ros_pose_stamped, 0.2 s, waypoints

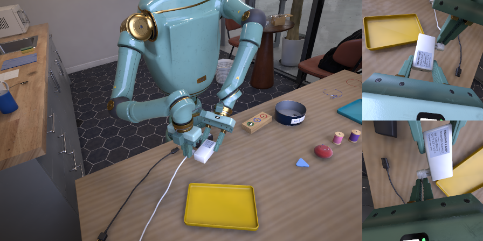R 431 -321 99, 1 1 -100, 96 27 1, 6. L 452 -234 92, 21 -71 -67, -96 -28 0, 45. Camera 913 -635 668, -68 43 -59, 60 79 -11
right_pose: {position: {x: 0.4311, y: -0.3209, z: 0.0991}, orientation: {x: 0.606, y: 0.795, z: 0.006, w: 0.003}}
right_gripper: {position: 0.0063}
left_pose: {position: {x: 0.4520, y: -0.2336, z: 0.0917}, orientation: {x: 0.734, y: -0.547, z: 0.323, w: 0.243}}
left_gripper: {position: 0.0449}

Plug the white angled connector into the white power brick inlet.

right_pose: {position: {x: 0.4400, y: -0.3182, z: 0.0995}, orientation: {x: 0.607, y: 0.795, z: 0.008, w: 0.004}}
right_gripper: {position: 0.0000}
left_pose: {position: {x: 0.4492, y: -0.2344, z: 0.0918}, orientation: {x: 0.730, y: -0.551, z: 0.321, w: 0.247}}
left_gripper: {position: 0.0349}
